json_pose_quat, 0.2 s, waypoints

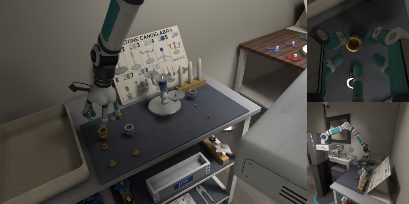R 694 193 950, 17 25 -95, -1 -97 -25, 50, tips 0 -33 147, 31 -10 146, 20 27 146, -19 27 146, -31 -10 146. Base. Camera 85 414 1437, 63 -50 -59, -68 -73 -10
{"arm": {"position": [0.694, 0.193, 0.950], "rotation": [0.128, -0.988, 0.016, -0.086], "gripper": 0.050, "thumb": [0.000, -0.033, 0.147], "index": [0.031, -0.010, 0.146], "middle": [0.020, 0.027, 0.146], "ring": [-0.019, 0.027, 0.146], "little": [-0.031, -0.010, 0.146]}, "base": [0.000, 0.000, 0.000]}

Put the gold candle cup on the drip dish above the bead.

{"arm": {"position": [0.692, 0.197, 0.957], "rotation": [0.179, -0.976, 0.002, -0.124], "gripper": 0.051, "thumb": [0.000, -0.034, 0.147], "middle": [0.019, 0.027, 0.146], "little": [-0.032, -0.011, 0.146]}}
